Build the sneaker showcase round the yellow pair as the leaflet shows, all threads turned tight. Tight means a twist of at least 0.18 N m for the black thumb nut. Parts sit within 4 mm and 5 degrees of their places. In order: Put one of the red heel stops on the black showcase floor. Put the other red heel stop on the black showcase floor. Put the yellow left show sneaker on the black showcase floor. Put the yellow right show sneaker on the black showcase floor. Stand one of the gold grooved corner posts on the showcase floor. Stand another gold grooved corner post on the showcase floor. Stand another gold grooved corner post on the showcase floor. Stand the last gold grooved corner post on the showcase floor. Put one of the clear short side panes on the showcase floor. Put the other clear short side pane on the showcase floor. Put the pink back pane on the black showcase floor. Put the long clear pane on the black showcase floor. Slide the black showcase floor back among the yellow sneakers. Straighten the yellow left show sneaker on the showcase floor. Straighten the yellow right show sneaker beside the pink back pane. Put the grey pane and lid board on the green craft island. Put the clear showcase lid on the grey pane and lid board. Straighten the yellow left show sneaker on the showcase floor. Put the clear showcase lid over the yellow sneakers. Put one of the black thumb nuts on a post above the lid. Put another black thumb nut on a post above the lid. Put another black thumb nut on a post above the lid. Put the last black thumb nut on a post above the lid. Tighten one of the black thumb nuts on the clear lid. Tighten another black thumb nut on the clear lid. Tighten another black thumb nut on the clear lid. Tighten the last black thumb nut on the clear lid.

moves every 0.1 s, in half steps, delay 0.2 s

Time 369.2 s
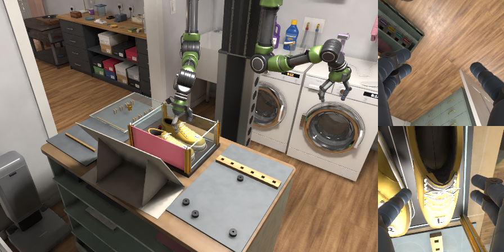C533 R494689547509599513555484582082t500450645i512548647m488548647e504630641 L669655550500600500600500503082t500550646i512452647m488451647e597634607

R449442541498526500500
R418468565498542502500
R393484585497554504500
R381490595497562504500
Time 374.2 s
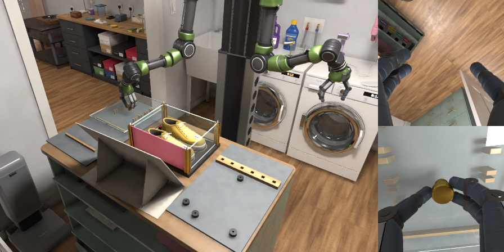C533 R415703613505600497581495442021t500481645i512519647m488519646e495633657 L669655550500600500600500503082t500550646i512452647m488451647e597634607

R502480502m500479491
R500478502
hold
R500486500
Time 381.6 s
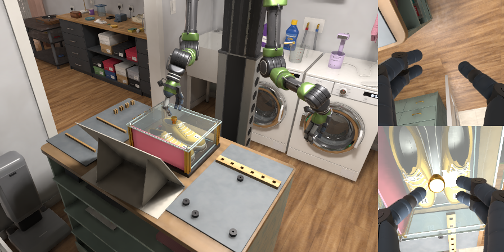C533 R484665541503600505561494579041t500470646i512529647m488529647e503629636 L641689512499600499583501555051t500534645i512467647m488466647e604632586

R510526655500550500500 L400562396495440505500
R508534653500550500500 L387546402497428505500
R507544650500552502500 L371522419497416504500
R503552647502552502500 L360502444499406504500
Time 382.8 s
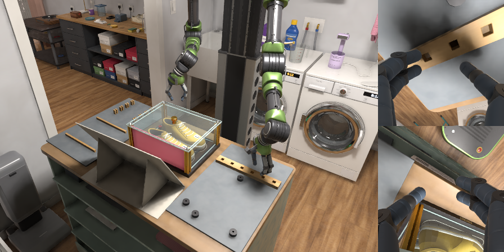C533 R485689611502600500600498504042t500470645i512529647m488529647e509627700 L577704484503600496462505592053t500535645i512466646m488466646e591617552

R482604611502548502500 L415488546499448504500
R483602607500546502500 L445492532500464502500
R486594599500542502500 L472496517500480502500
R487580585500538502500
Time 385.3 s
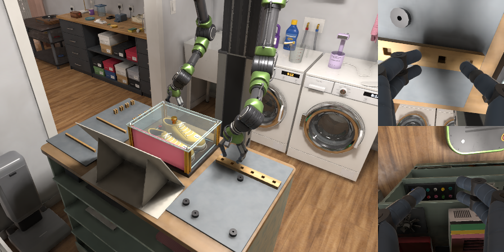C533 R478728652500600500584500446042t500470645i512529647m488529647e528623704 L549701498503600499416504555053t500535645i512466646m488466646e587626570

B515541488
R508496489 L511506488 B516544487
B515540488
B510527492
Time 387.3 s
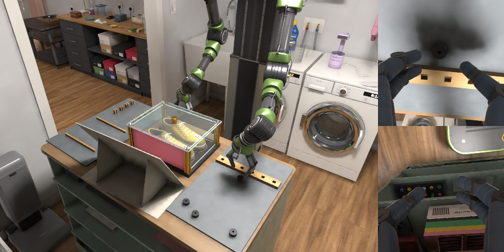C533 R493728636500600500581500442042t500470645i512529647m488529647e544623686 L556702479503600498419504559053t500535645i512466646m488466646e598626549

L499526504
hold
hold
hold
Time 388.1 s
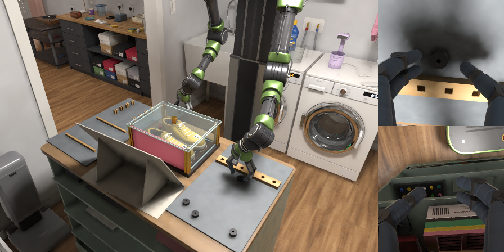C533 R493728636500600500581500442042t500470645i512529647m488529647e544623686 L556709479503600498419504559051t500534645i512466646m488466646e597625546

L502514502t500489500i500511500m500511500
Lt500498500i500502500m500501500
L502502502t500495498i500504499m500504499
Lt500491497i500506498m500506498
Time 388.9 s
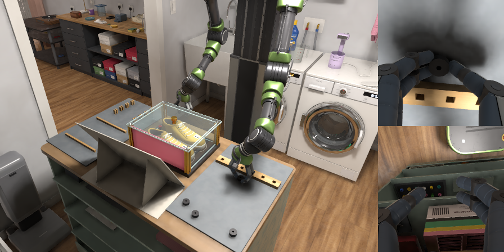C533 R493728636500600500581500442042t500470645i512529647m488529647e544623686 L556713479502600498419503558019t500517644i512482646m488482646e597624545

L502486502
L501470506
L493452527500494500500
L483438556500486500500
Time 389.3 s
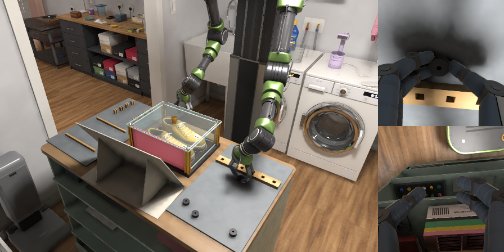C533 R493728636500600500581500442042t500470645i512529647m488529647e544623686 L556713479502600498419503558018t500517644i512482646m488482646e597624545

L473426586500478500500
L467416606500474500500
L465412615500472500500
L464410619500470500500
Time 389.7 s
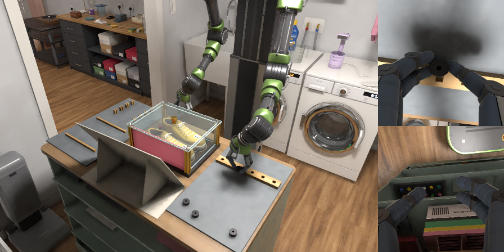C533 R493728636500600500581500442042t500470645i512529647m488529647e544623686 L554703486502600498415503553018t500517644i512482646m488482646e600629557

L464412619502470500500
L464412617502470500500
L462414617502470500500
L458416616502472500500
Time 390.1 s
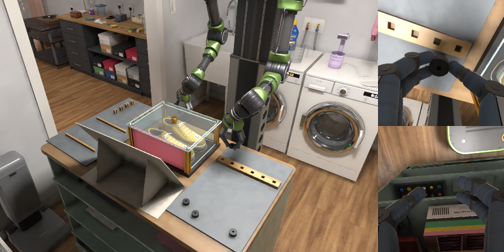C533 R493728636500600500581500442042t500470645i512529647m488529647e544623686 L548687507503600498407504537018t500517644i512482646m488482646e606633576

L457422614502474500500
L459430604502476500500
L464450587502480500500
L472474568502486500500
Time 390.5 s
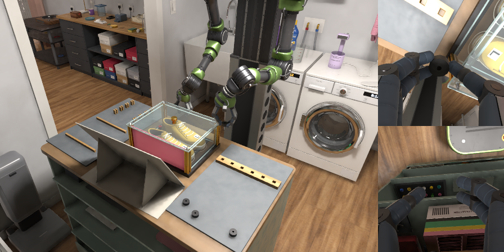C533 R493728636500600500581500442042t500470645i512529647m488529647e544623686 L540673527504600499402504520018t500517644i512482646m488482646e613634586

L482504537
L495526513
L500528500
L502516498
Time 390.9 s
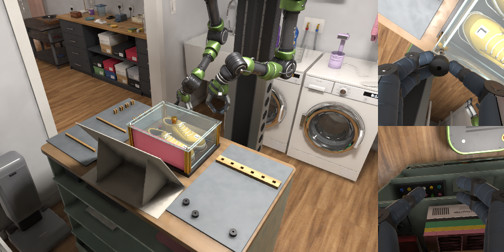C533 R493728636500600500581500442042t500470645i512529647m488529647e544623686 L535667540504600499401504511018t500517644i512482646m488482646e617633588

hold
hold
hold
hold
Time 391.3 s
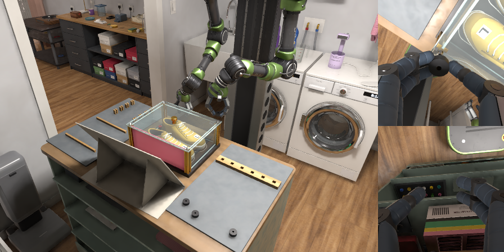C533 R493728636500600500581500442042t500470645i512529647m488529647e544623686 L535670540504600500401504510018t500517644i512482646m488482646e618633589

hold
L502500498
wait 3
L500502500
L500504498
L500514498
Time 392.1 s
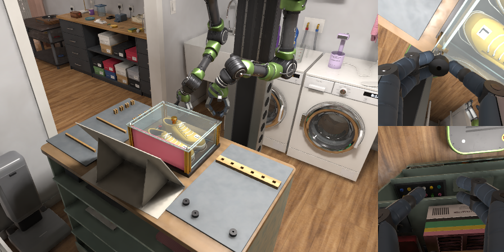C533 R493728636500600500581500442042t500470645i512529647m488529647e544623686 L535670540503600500401503510018t500517644i512482646m488482646e618633589

L500522500
L502524500
L500522500
L500516500
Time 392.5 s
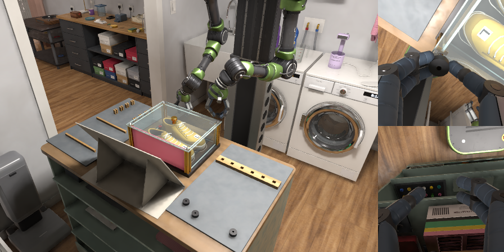C533 R493728636500600500581500442042t500470645i512529647m488529647e544623686 L535672540504600500401504510018t500517644i512482646m488482646e618633589

L500512500
L502508500t500492498m500508498
L502508500
hold
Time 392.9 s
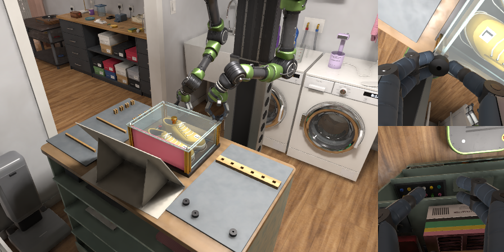C533 R493728636500600500581500442042t500470645i512529647m488529647e544623686 L535676540504600500401504510018t500517644i512482646m488482646e618633589

hold
hold
hold
L500502500t500496498i500503499m500504498
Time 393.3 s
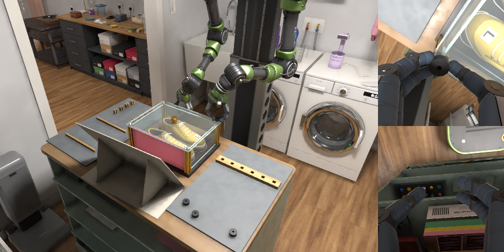C533 R493728636500600500581500442042t500470645i512529647m488529647e544623686 L535677540504600500401504510018t500518645i512483646m488482646e618633589

L500504500t500500499i500501500m500501500
Lt500502500i500499500m500499500
Lt500503500i500497500m500497500
Lt500504500i500496500m500496500
L500498502t500508500i500491500m500492500
L501484504t500514500i500486500m500486500
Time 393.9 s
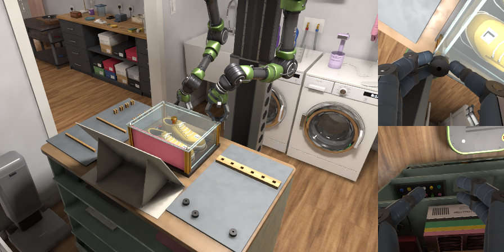C533 R493728636500600500581500442042t500470645i512529647m488529647e544623686 L535677540504600500401504510023t500520645i512480646m488480646e618633589

L501470504t500512501
L502452492500498502500m500493500
L502442470500492502500
L503444433499484504500
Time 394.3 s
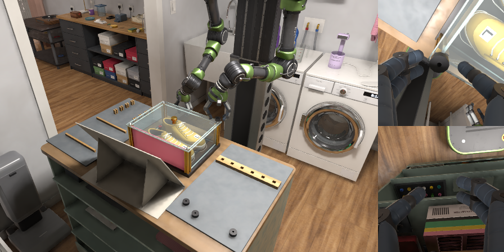C533 R493728636500600500581500442042t500470645i512529647m488529647e544623686 L535674540503600500401503510049t500533645i512468646m488467646e618633589

L506452397499476504500
L507456373499472506500
L507458361499468504500
L508458357499466504500
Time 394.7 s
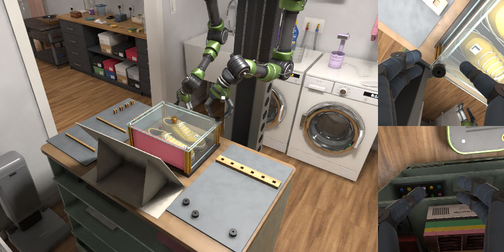C533 R493728636500600500581500442042t500470645i512529647m488529647e544623686 L535665527501600500400501500052t500535646i512466646m488467646e613634586

L508458357499466504500
L508458359499466506500
L508458359497468505500
L510458359497468504500
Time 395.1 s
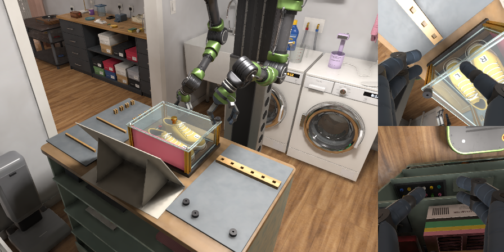C533 R493728636500600500581500442042t500470645i512529647m488529647e544623686 L536658502498600500402498480052t500535646i512466646m488467646e603633573

L510458359497466504500
L508458359497466504500
L508458359495466503500
L508458359495466503500
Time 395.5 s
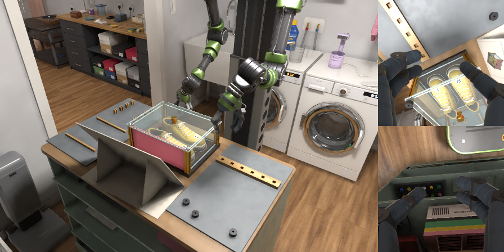C533 R493728636500600500581500442042t500470645i512529647m488529647e544623686 L537651476495600499408495460052t500535646i512466646m488467646e595628556

L508458359495466503500
L507458361495468503500
L507458361495468503500
L507458361495466503500
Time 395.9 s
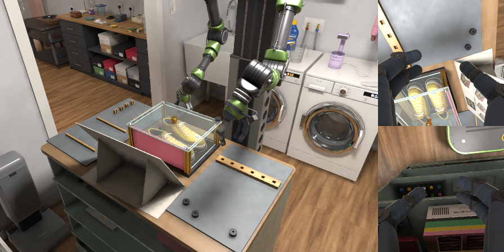C533 R493728636500600500581500442042t500470645i512529647m488529647e544623686 L538643450494600496419493442052t500535646i512466646m488467646e590620539

L507460363495466505500
L507462375493470503500
L505466391493474503500
L503474421496482501500
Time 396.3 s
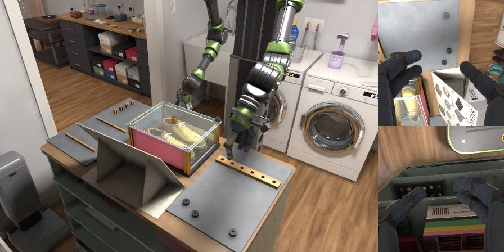C533 R493728636500600500581500442042t500470645i512529647m488529647e544623686 L539637425493600494433490427052t500535646i512466646m488467646e586606521

L502482449496488501500
L500492478
hold
L500498502
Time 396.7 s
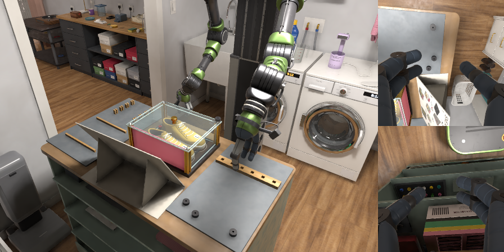C533 R493728636500600500581500442042t500470645i512529647m488529647e544623686 L540633410493599491441488420052t500535646i512466646m488466646e584593511

L500498502500498500500
hold
hold
hold
R500504502 L501502504
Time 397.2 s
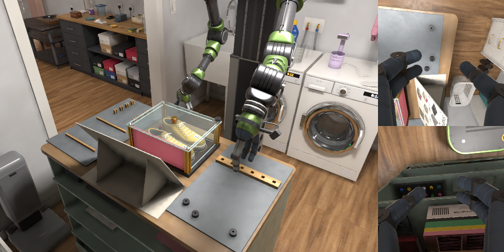C533 R493728636500600500581500442042t500470645i512529647m488529647e544623686 L540632410493599490442488419052t500535646i512466646m488466646e584592510

R500512502e500514498 L501510504e500512500
R500522502e500524500 L501520504e500524500
R502532502e500536500 L502530502e500534498
R502542502e498544500 L500540502e500542498
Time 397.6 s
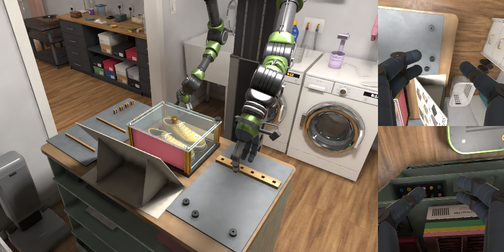C533 R493729636500600500581500442042t500470645i512529647m488529647e544623686 L540634410493599490442488419052t500535646i512466646m488466646e584592510

R502552502e498550498 L500550502e500548500
R500560502e497554495 L500558502e500552500
R500562500e497556493 L502560502e500552500
R500560500e497556495 L501558504e500552500
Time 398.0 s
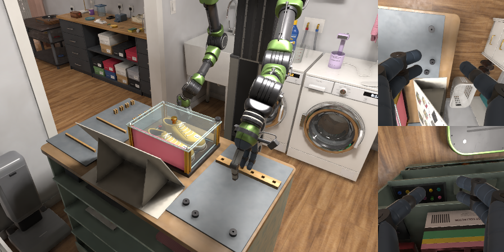C533 R493737636500600500581500442042t500470645i512529647m488529647e544630686 L540642410493599490442488419052t500535646i512466646m488466646e584599510

R500554500e498554498 L501552504e500552500
R500550502e500552500 L501550504e500550500
R500550502e500552500 L502548502e500548498
R502552502e498552498 L502550502e500548498
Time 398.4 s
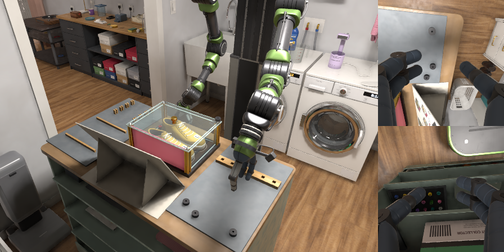C533 R493748636500600500581500442042t500470645i512529647m488529647e544640685 L540652410493599490442488419052t500535646i512466646m488466646e584609510

R502550502e498552500 L500548502e498548498
R500550500e498552500 L500548502e498550500
R500548502e500552500 L500546502e498550500
R500550502e500552498 L502550502e500550500
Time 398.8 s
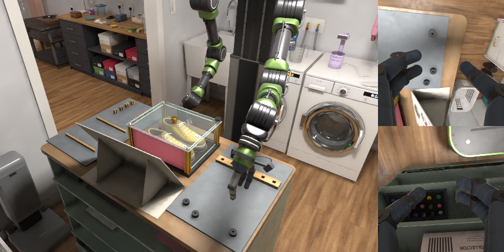C533 R493757636500600500581500441042t500470645i512529647m488529647e544649685 L540662410493599490442488419052t500535646i512466646m488466646e584618510

R500550502e500550500 L502548502e500550500
R500552500e498552498 L502550502e500550500
R500552500e498552498 L500550502e500550500
R502550502e500552500 L500548502e500550500
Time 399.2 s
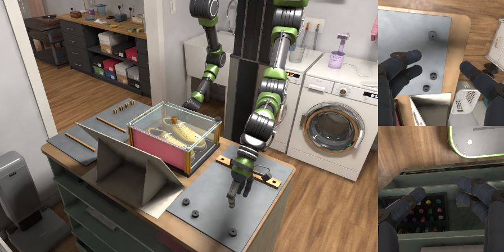C533 R493766636500600500581500442042t500470645i512529647m488529647e544659685 L540671410493599490442488419052t500535646i512466646m488466646e584628510

R502552502e500552500 L499550504e500552500
R502552502e498552500 L501550504e500552500
R500552500e498552498 L501550504e500550500
R500548500e500550498 L502546502e500548498
